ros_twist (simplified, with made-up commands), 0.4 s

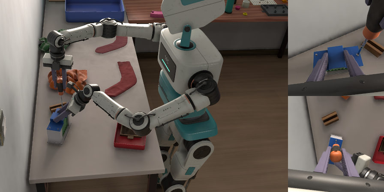R 620 -154 259, 0 0 -100, -93 36 0, 31. L 647 -92 119, 60 -29 -75, -43 -90 0, 48. Base. Camera 732 1296 1403, -27 -72 -64, -95 30 7

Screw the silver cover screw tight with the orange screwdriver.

right_twist: {linear: {x: 0.002, y: 0.004, z: -0.001}, angular: {x: 0.00, y: 0.01, z: 2.13}}
right_gripper: {position: 0.021}
left_twist: {linear: {x: 0.000, y: 0.000, z: 0.000}, angular: {x: 0.00, y: 0.00, z: 0.00}}
left_gripper: {position: 0.041}
cmd_vel: {linear: {x: 0.000, y: 0.000}, angular: {z: 0.000}}
